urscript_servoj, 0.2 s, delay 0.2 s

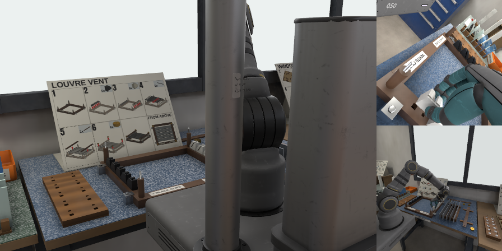R joints 17 36 -27 101 42 80 -154, 367 -160 65, 0 0 -100, 0 100 0, 11, tips 13 27 104, 18 51 105, 4 51 105. Torso joints 523. Base. Camera -446 440 421, 83 -49 -26, -51 -86 -1
servoj([0.3054, 0.6299, -0.4738, 1.7670, 0.7313, 1.4033, -2.6939])
rq_move(220)
set_thumb([0.013, 0.027, 0.104])
set_index([0.018, 0.051, 0.105])
set_middle([0.004, 0.051, 0.105])
set_torso([0.523])
set_base([0.000, 0.000, 0.0000])

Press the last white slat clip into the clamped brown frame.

servoj([0.3111, 0.6409, -0.4685, 1.7751, 0.7421, 1.3843, -2.7074])
rq_move(255)
set_thumb([0.014, 0.041, 0.099])
set_index([0.018, 0.041, 0.102])
set_middle([0.004, 0.046, 0.103])
set_base([0.000, 0.000, 0.0001])
